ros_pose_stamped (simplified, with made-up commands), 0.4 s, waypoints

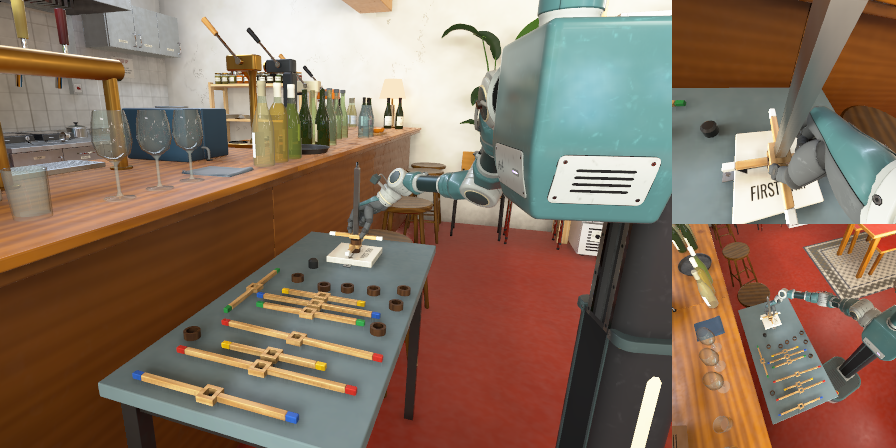R 366 -694 815, 27 33 -90, 75 -66 -2, 23, tips 15 21 124, 15 72 126, 6 45 64, -10 43 57, -22 42 52. Base. Camera 264 592 1215, 13 -95 -28, -99 -13 1
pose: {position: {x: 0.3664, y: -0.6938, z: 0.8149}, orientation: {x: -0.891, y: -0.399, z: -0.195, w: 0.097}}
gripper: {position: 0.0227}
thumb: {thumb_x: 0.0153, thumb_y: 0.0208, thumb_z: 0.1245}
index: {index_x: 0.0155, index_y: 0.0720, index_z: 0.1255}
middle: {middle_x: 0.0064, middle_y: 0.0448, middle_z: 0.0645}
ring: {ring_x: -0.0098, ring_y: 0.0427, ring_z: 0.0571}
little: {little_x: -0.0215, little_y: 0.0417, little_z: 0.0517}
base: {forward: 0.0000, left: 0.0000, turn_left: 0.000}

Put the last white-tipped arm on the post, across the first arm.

pose: {position: {x: 0.3668, y: -0.6945, z: 0.8078}, orientation: {x: -0.891, y: -0.399, z: -0.195, w: 0.095}}
gripper: {position: 0.0270}
thumb: {thumb_x: 0.0152, thumb_y: 0.0175, thumb_z: 0.1246}
index: {index_x: 0.0154, index_y: 0.0751, index_z: 0.1257}
ring: {ring_x: -0.0100, ring_y: 0.0432, ring_z: 0.0564}
little: {little_x: -0.0211, little_y: 0.0417, little_z: 0.0510}
base: {forward: -0.0001, left: 0.0000, turn_left: 0.000}
